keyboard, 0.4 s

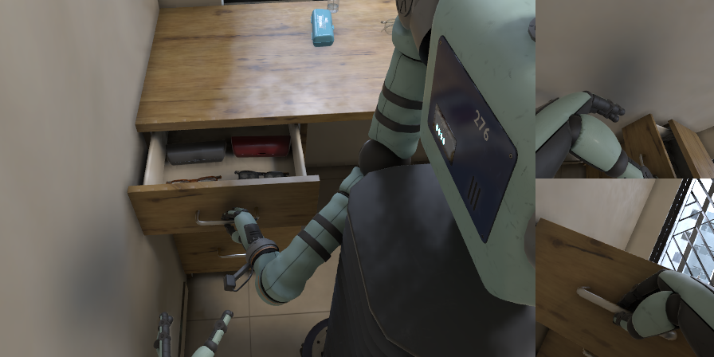R -99 758 551, -53 67 52, -5 -64 77, 0, tips 13 40 102, 17 55 107, 3 47 106. L -112 586 265, 11 -1 99, 94 -34 -11, 81, tips 13 10 103, 18 -89 104, 3 -89 105. Camera 802, -1 74 67, 100 2 0

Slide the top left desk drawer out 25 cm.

R> d3 s44 k1
